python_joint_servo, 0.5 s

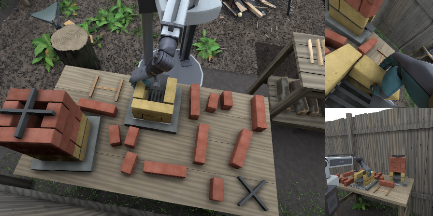R joints 23 83 27 -36 -82 92, 491 -306 156, 1 1 -100, -34 -94 -2, 44, tips 15 16 122, 21 75 123, 4 75 123, -12 75 119, -28 75 107. Torso joints 619. Base. Camera 1018 -331 990, -42 12 -90, 19 98 4
arm.servo_j([0.406, 1.451, 0.027, -0.635, -1.433, 1.599])
arm.gripper.move(0.044)
arm.move_thumb(0.015, 0.016, 0.122)
arm.move_index(0.021, 0.075, 0.123)
arm.move_middle(0.004, 0.075, 0.123)
arm.move_ring(-0.012, 0.075, 0.119)
arm.move_little(-0.028, 0.075, 0.107)
torso.move(0.619)
base.move(0.000, 0.000, 0.000)

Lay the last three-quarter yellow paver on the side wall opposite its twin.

arm.servo_j([0.407, 1.454, 0.025, -0.635, -1.435, 1.596])
arm.gripper.move(0.029)
arm.move_thumb(0.016, 0.050, 0.111)
arm.move_index(0.021, 0.056, 0.120)
arm.move_middle(0.004, 0.065, 0.121)
arm.move_ring(-0.012, 0.070, 0.118)
arm.move_little(-0.028, 0.073, 0.107)
